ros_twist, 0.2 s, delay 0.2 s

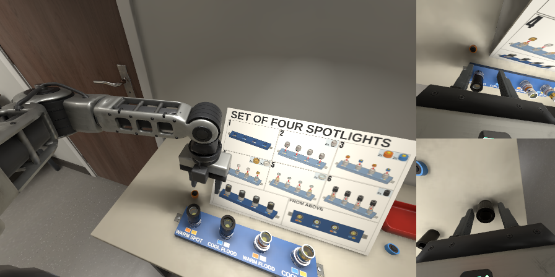R 251 -474 27, 0 0 -100, -19 -98 0, 54. L 359 96 112, 0 0 -100, -5 -100 0, 54. Base. Camera 120 22 507, 71 20 -67, 27 -96 0

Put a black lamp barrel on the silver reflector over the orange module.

right_twist: {linear: {x: 0.000, y: 0.000, z: -0.002}, angular: {x: 0.00, y: 0.00, z: 0.00}}
right_gripper: {position: 0.029}
left_twist: {linear: {x: 0.000, y: 0.000, z: 0.000}, angular: {x: 0.00, y: 0.00, z: 0.00}}
left_gripper: {position: 0.054}
cmd_vel: {linear: {x: 0.000, y: 0.000}, angular: {z: 0.00}}
